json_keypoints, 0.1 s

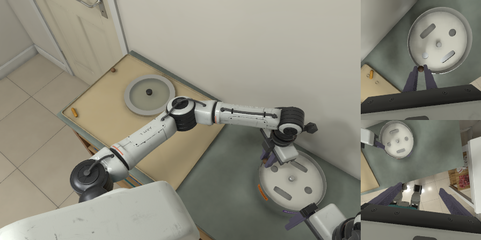R 416 -145 1155, 0 0 -100, 0 -100 0, 128. L 570 133 923, -2 1 -100, -14 -99 0, 20. Base. Camera 155 -80 1808, 22 48 -85, 89 -46 -3
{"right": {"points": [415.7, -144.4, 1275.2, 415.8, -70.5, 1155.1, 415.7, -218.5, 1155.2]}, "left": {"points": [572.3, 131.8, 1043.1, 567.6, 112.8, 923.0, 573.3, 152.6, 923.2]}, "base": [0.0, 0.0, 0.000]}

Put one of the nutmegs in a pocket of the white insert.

{"right": {"points": [415.7, -144.4, 1275.1, 415.7, -70.3, 1155.2, 415.6, -218.3, 1155.1]}, "left": {"points": [594.0, 111.7, 1041.0, 592.5, 102.3, 920.9, 595.5, 122.2, 921.0]}, "base": [-0.2, 0.0, 0.000]}
